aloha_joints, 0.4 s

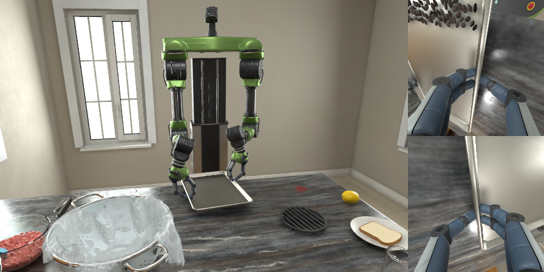R joints -1 7 99 -22 -94 -93, 545 -211 58, 16 31 -94, -9 95 30, 3, tips 0 -7 144, 12 13 146, -12 13 146. L joints -32 -10 116 -20 -109 -53, 390 40 54, 23 -37 -90, -8 92 -39, 3, tips 0 13 144, 12 -7 146, -12 -7 146. Torso joints 768. Camera 1602 -287 633, -95 14 -27, 15 99 -2
[-0.554, -0.178, 2.032, -0.350, -1.894, -0.933, 0.03, 0.000, 0.013, 0.144, 0.012, -0.007, 0.146, -0.012, -0.007, 0.146, -0.017, 0.115, 1.731, -0.385, -1.646, -1.622, 0.03, 0.000, -0.007, 0.144, 0.012, 0.013, 0.146, -0.012, 0.013, 0.146, 0.768]

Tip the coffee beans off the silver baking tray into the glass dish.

[-0.664, -0.025, 1.979, -0.372, -1.915, -0.904, 0.00, 0.000, -0.006, 0.135, 0.012, 0.008, 0.139, -0.012, 0.008, 0.139, 0.142, 0.160, 1.831, -0.380, -1.667, -1.739, 0.00, 0.000, 0.012, 0.133, 0.012, -0.002, 0.139, -0.012, -0.001, 0.139, 0.768]
